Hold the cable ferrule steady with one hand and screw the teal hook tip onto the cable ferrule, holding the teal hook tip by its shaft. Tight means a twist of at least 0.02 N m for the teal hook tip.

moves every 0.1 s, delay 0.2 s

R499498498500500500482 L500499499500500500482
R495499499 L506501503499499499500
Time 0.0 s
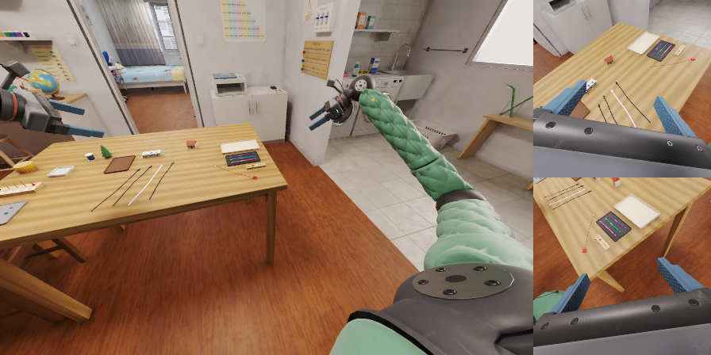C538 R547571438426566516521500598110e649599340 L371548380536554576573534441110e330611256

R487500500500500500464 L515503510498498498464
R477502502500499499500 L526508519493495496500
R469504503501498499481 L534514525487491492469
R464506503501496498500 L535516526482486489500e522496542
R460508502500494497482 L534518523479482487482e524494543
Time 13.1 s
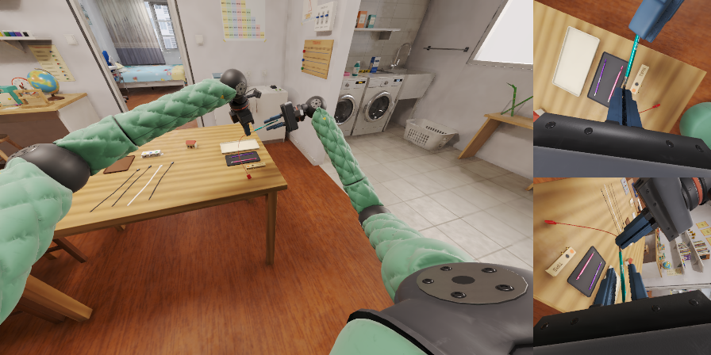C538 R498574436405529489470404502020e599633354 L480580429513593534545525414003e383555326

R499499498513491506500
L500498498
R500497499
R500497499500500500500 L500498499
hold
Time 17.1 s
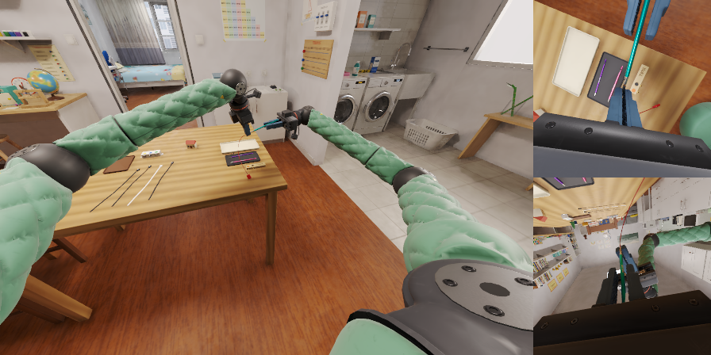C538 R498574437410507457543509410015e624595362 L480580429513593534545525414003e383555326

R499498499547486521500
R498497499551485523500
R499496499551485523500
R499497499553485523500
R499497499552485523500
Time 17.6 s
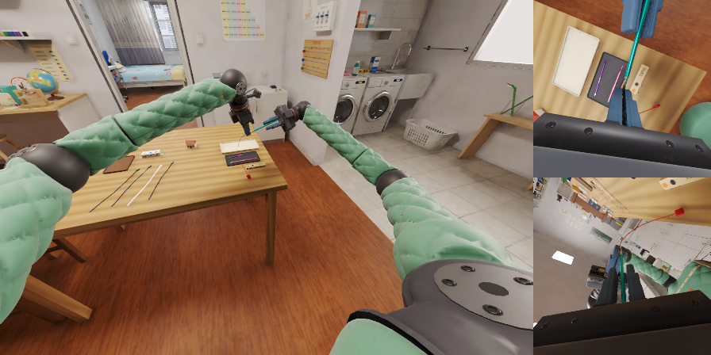C538 R498574437418516445541584464015e611601367 L480580429513593534546525414003e383555326

R499496498552484523500
R499497498552484523500e480510505
R499497498551485523500
R499497498551485524500
R500496497553484524500
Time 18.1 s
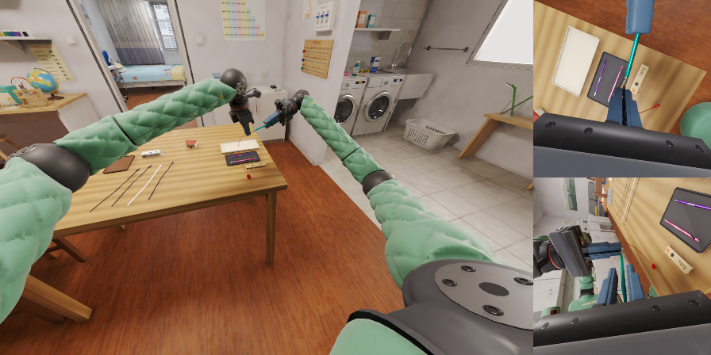C538 R498573437422536448497580560015e603605369 L480579429513593534546525414003e383555326

R500498497552485523500
R500498497553485523500
R500499497552484523500
R500498497552484524500
R500499498550485523500e490528488
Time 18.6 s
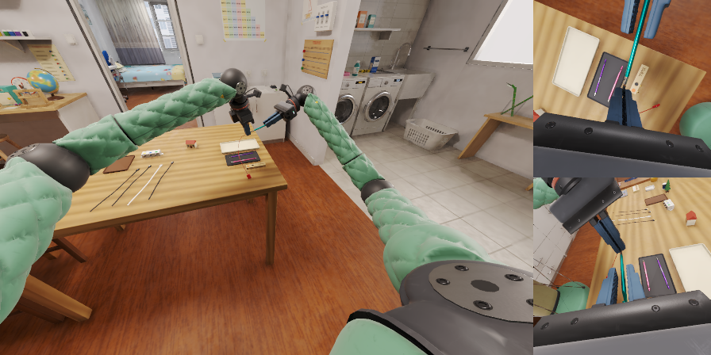C538 R498573437417544466456484588015e603613365 L480579429513593534545525414003e383555326

R500499498549485522500
R500499498548486521500
R500500498547486521500
R500500498545486520500e476528491
R499499498541488519500
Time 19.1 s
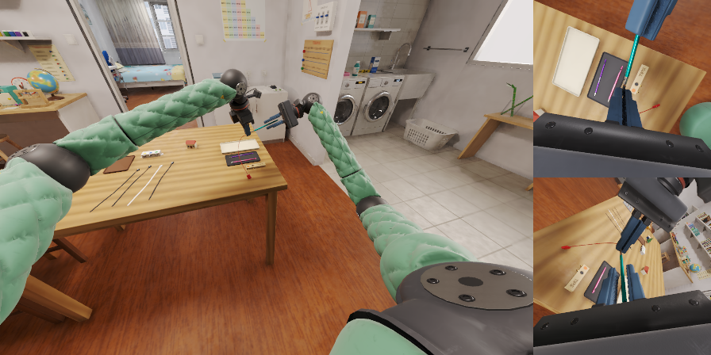C538 R499573436408532478464409521015e599628358 L480580429513593534545525414003e383555326

R499498499525493512500
R500498499510497504500
R500498498
hold
R499498499500500500491
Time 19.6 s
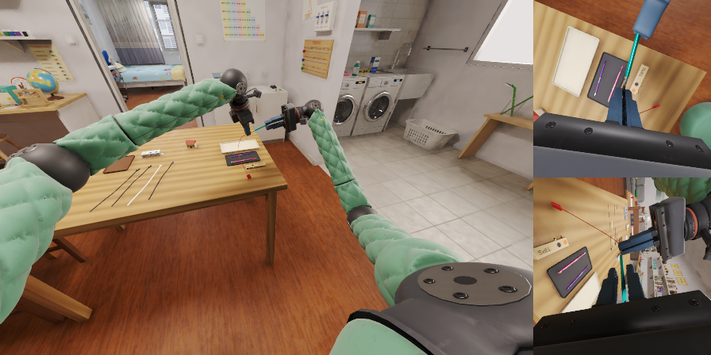C538 R499574436405523478481404479015e593635356 L480579429513593534546525414003e383555326

hold
hold
R500498498500500500497
hold
hold
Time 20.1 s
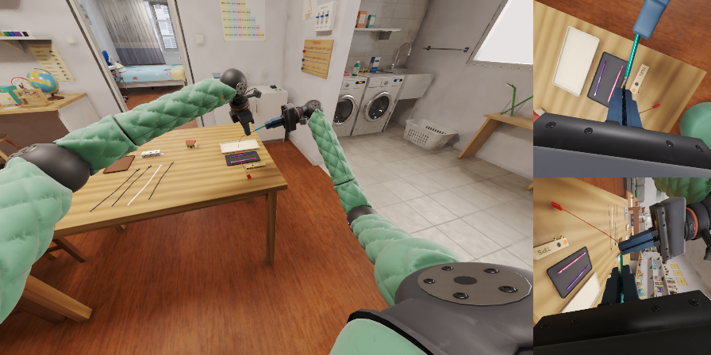C538 R499574436405523478481404479005e593635356 L480579429513593534545525414003e383555326

R500498499498500499506
R499498499484504493500
R499497498467509485500
R499496498458513481500
R499497499455514480500e511476512
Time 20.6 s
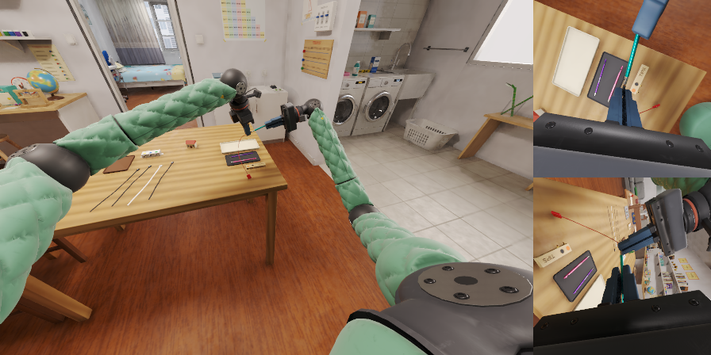C538 R499573436407529478470405506005e597631357 L480580429513593534546525414003e383555326

R499497499453514479500
R499498500452514478500
R499497500450515477500
R499498500449515477500
R499498499448516476500e494480513
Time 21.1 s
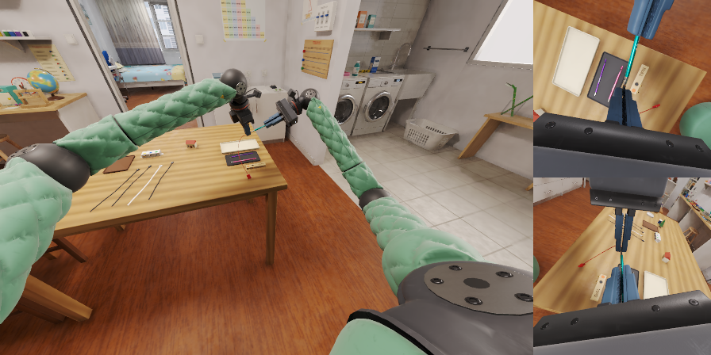C538 R498573437415542469453465581005e603616364 L480580429513593534546525414003e383555326

R499498499448516476500
R499498500449516476500
R499499500448515476500
R500499499449515477500
R500499499448516476500
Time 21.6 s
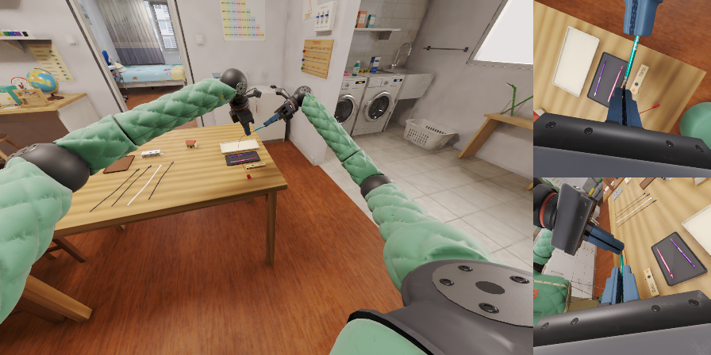C538 R498573437422539450486566574005e603606369 L480579429513593534546525414003e383555326

R500499499448516476500
R500499499448516476500
R500499499449515476500
R500499498448515476500
R501499498450515477500
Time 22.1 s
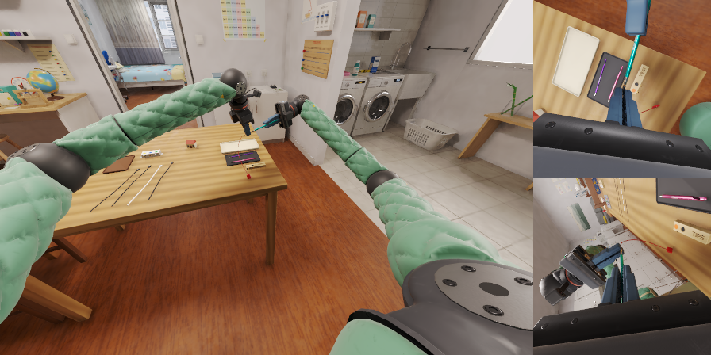C538 R498574438420519444535592481005e609602368 L480579429513593534546525414003e383555326

R501499498449515477500
R501499498451514477500
R500499498456513479510
R500499498470509486500
R500499498486504493500
